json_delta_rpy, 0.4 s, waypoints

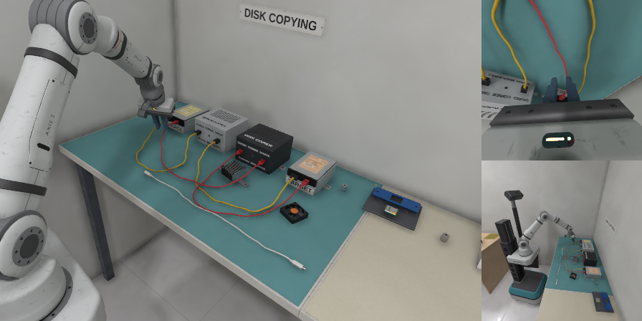R 624 359 91, 28 20 -94, -59 81 0, 17. Base. Camera 44 -546 637, 63 56 -54, 70 -72 7

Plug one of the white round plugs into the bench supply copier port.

{"arm": {"position": {"x": -79.1, "y": -66.1, "z": 0.0}, "rotation": {"roll": -0.1, "pitch": 0.4, "yaw": 26.2}}, "base": {"forward": -0.1, "left": 0.0, "turn_left": 0.0}}
